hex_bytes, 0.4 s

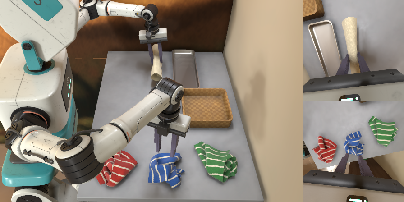R 48 786 600, -1 100 0, 92 0 -39, 40. L 28 862 1214, 13 99 0, -99 13 1, 30. Base. Camera 938, 0 68 73, 100 0 0

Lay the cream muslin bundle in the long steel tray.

800800800800800800AFF77A6968AE800800800C9B800800800
